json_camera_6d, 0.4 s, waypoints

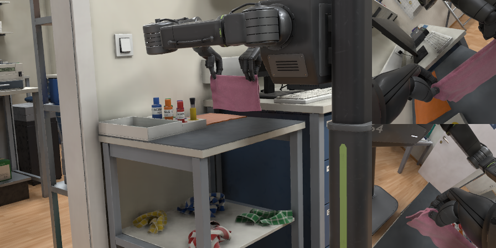R 230 -157 1641, 6 99 16, -69 16 -71, 0, tips 14 38 102, 20 49 104, 6 49 104, -8 36 47, -18 35 43. L 105 -173 1758, 5 99 16, -69 15 -71, 0, tips 13 -38 102, 20 -49 105, 5 -47 104, -9 -36 47, -18 -35 43. Base. Camera 1095, -5 -99 -15
{"right": {"position": [0.230, -0.157, 1.641], "rotation": [0.725, 0.069, -0.685, -0.686, 0.157, -0.710], "gripper": 0.000, "thumb": [0.014, 0.038, 0.102], "index": [0.020, 0.049, 0.104], "middle": [0.006, 0.049, 0.104], "ring": [-0.008, 0.036, 0.047], "little": [-0.018, 0.035, 0.043]}, "left": {"position": [0.105, -0.173, 1.758], "rotation": [0.727, 0.077, -0.683, -0.685, 0.148, -0.713], "gripper": 0.000, "thumb": [0.013, -0.038, 0.102], "index": [0.020, -0.049, 0.105], "middle": [0.005, -0.047, 0.104], "ring": [-0.009, -0.036, 0.047], "little": [-0.018, -0.035, 0.043]}, "base": [0.000, 0.000, 0.000]}

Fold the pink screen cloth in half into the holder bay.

{"right": {"position": [0.180, -0.147, 1.592], "rotation": [0.718, 0.073, -0.692, -0.694, 0.152, -0.704], "gripper": 0.000, "thumb": [0.019, 0.070, 0.078], "index": [0.016, 0.029, 0.095], "middle": [0.004, 0.030, 0.093], "ring": [-0.009, 0.036, 0.047], "little": [-0.018, 0.034, 0.043]}, "left": {"position": [0.055, -0.163, 1.709], "rotation": [0.719, 0.067, -0.692, -0.693, 0.145, -0.706], "gripper": 0.000, "thumb": [0.019, -0.072, 0.077], "index": [0.016, -0.028, 0.094], "middle": [0.004, -0.028, 0.093], "ring": [-0.009, -0.035, 0.047], "little": [-0.018, -0.034, 0.043]}, "base": [0.000, 0.000, 0.000]}
